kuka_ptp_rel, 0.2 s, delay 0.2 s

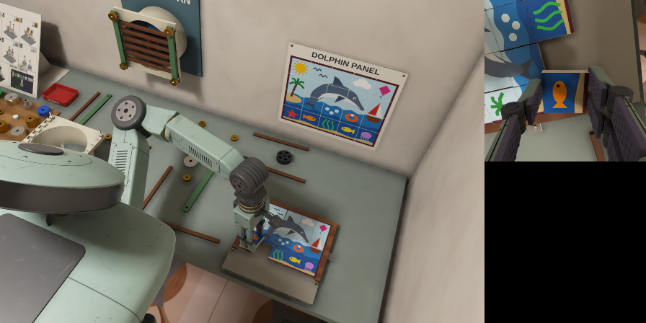R joints -29 109 69 132 64 85 -3, 460 -247 70, 0 -11 -99, -97 24 -3, 44. Torso joints 590. Base. Camera -91 -403 1040, 61 23 -76, 39 -92 4

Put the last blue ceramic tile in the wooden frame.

PTP_REL {A1 0.69, A2 -0.79, A3 1.11, A4 0.43, A5 1.37, A6 -0.61, A7 -1.79}
GRIP(38.4)
SET_torso({t1 -0.9})
